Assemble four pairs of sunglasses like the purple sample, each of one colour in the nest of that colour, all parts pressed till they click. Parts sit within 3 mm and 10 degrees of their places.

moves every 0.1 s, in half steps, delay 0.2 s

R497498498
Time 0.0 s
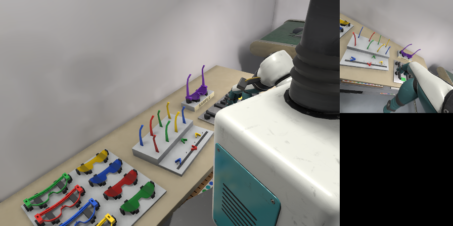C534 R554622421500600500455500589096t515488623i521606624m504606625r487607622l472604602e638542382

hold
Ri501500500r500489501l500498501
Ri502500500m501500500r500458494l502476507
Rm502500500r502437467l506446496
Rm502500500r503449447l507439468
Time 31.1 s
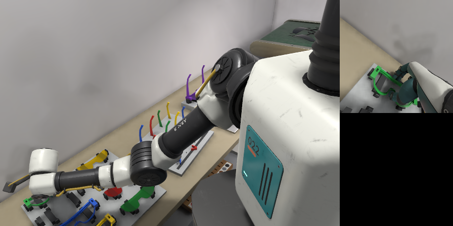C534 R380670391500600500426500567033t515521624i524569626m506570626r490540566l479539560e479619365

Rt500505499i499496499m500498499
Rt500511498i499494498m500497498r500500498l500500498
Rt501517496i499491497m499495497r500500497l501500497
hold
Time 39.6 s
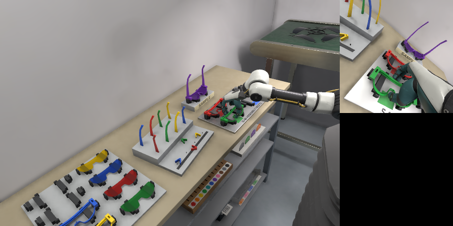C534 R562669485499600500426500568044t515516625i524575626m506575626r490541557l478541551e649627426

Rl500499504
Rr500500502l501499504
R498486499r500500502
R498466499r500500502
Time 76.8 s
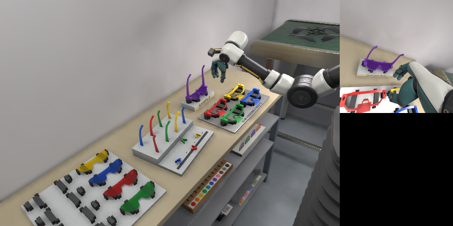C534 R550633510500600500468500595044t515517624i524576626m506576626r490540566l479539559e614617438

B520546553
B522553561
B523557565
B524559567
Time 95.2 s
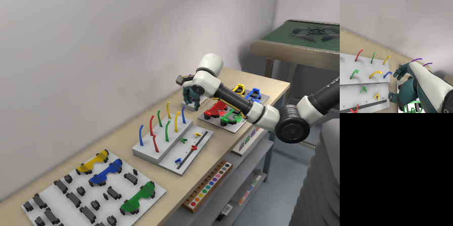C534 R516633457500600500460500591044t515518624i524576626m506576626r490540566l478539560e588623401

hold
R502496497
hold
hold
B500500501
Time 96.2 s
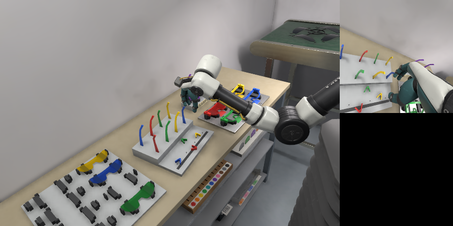C534 R512633452500600500457500590044t515518624i524576626m506576626r490540566l478539560e585623398

B515526568
B515526569
B514525565
B513523560
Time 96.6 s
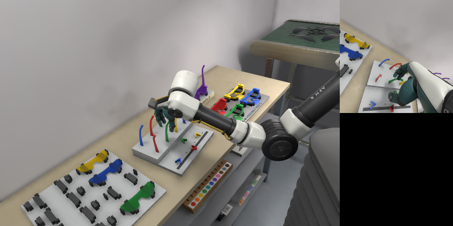C534 R486633421500600500441500581044t515518624i524576626m506576626r490540566l478539560e568623381

B510518550
B507513536
B505507520
hold
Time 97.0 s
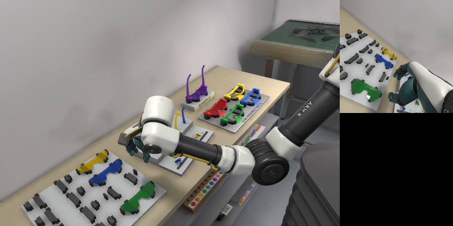C534 R467633386500600500428500569044t515518624i524576626m506576626r490540566l478539560e555623363

hold
hold
hold
hold
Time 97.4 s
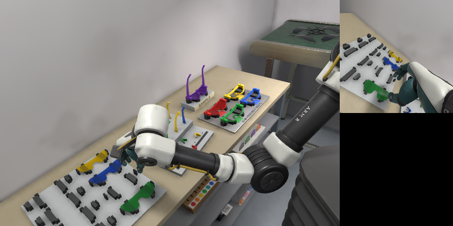C534 R464633380500600500425500566044t515518624i524576626m506576626r490540566l478539560e553623359

hold
hold
hold
hold
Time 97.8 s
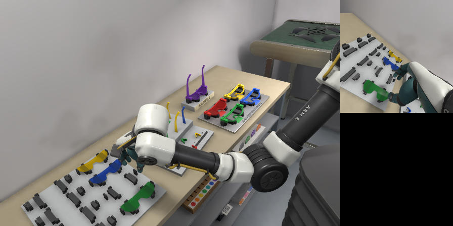C534 R464633380500600500425500566044t515518624i524576626m506576626r490540566l478539560e553623359

R492520498500502500500
R483546497500504500500
R488574497
R495594497
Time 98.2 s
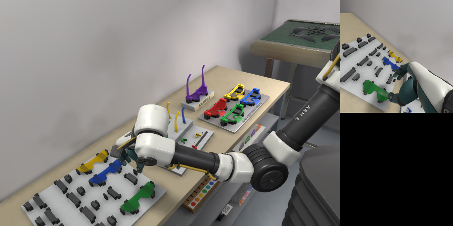C534 R463635380500600500426500567044t515518624i524576626m506576626r490540566l478539560e553623359

R501602498
R503596499
R503578499
R503556499
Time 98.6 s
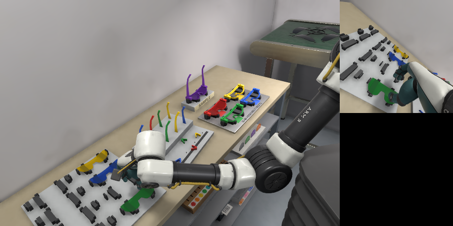C534 R461655379501600500426500568044t515518624i524576626m506576626r490540566l478539560e557626360

R502538497
R502528497
R502514497
hold
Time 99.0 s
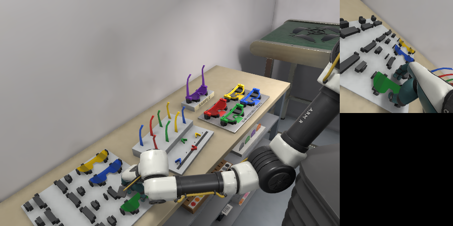C534 R461669380500600500426500568044t515518624i524576626m506576626r490540566l478539560e559628361

hold
Ri500500499
Rm501500499
hold
R503500499
Rt501500500
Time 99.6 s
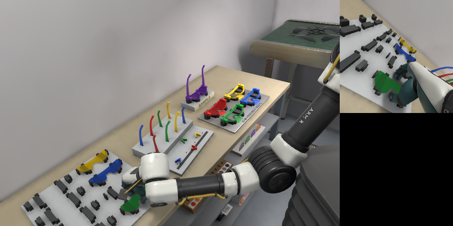C534 R461670380500600500426500568043t515518624i524576625m506576625r490540566l478539560e560628362

Rt500505500i500496501m499496501
Rt500505500
Ri500496500m500496500
Rt500504500i500494500m500495500
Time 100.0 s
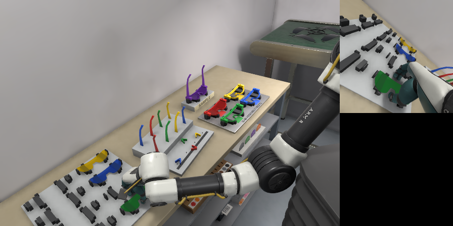C534 R461670380500600500426500568041t515519624i524575625m506574625r490540566l478539560e559628362

Rt500504500i500493500m500495500
Rt500504500m500495500
Rt500505500i500493500m500495500
Rt500504500i500492499m500495500
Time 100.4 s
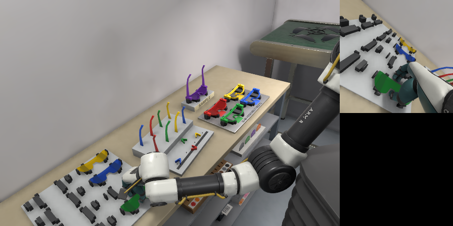C534 R461670380500600500426500568031t515524624i524570626m506568625r490540566l478539560e559628362

Rt500505500i500491499m500495500
Rt500500499i499491499m500495500
Rt500499500i499493500m500499500
Rt500504499i499498499m500498499l500500499
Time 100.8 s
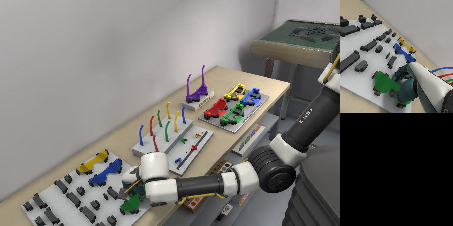C534 R461670380500600500426500568021t515527625i524563626m506563626r490540566l478539560e560628362

Rt501511498i499498498m500497498r500500497l501500497
hold
R504498498t501509498i500497499m500496499r500500497
R504480498r500500497l501500498
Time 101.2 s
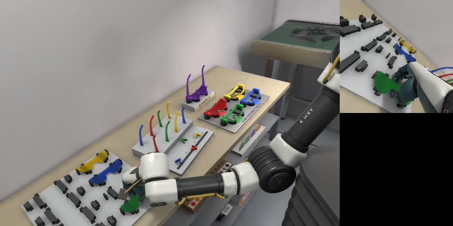C534 R461670380500600500426500568020t515527624i523562625m506562625r490540564l479539558e559628362

R503458499l500500498
R501430498r500500497l500500498
R502408497r500501497l500500498
R506394501500498500500
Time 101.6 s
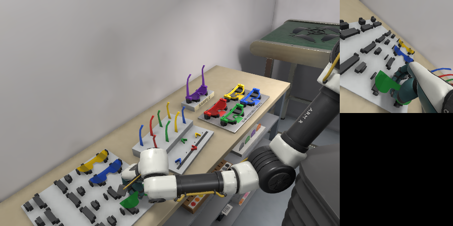C534 R461665380500600500426500568019t515528624i524562625m507562626r490540561l479539555e559628361

R509390512500496500500m499495498l500501498
R518400532501488498500
R529420550501480498500r500501499
R541442571500474500500
